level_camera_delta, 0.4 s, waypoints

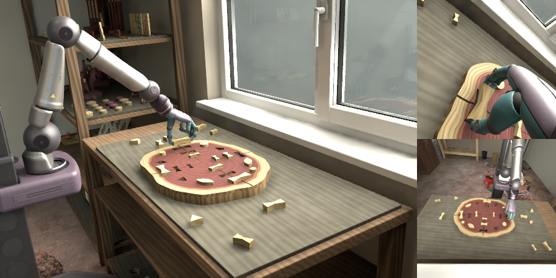R -138 499 1532, -1 100 0, 91 1 42, 67, tips 15 3 124, 24 85 125, 6 85 125, -10 43 56, -22 42 51. Base. Camera 582, -2 31 95, 100 6 0

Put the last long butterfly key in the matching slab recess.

R500508497499500500486t501524499i499488499m500490498r500499500l500500500 B500500500
